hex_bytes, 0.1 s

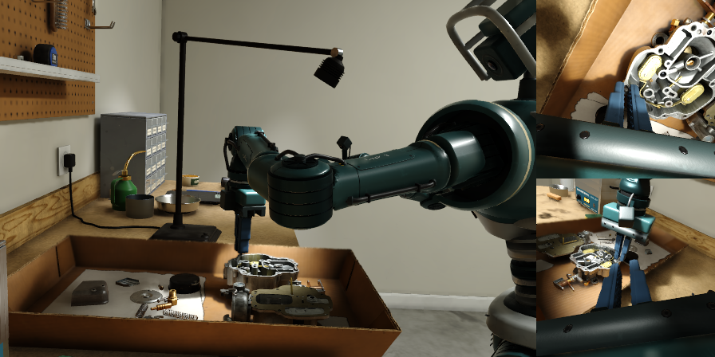R 89 186 1030, -71 21 -67, -68 -42 59, 12. L -37 284 909, 0 100 0, 41 0 -91, 6. Camera 368, 1 16 99, 100 -6 0

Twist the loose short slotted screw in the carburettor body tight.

800800800800800800E347FD8018048037FEA9EF7E
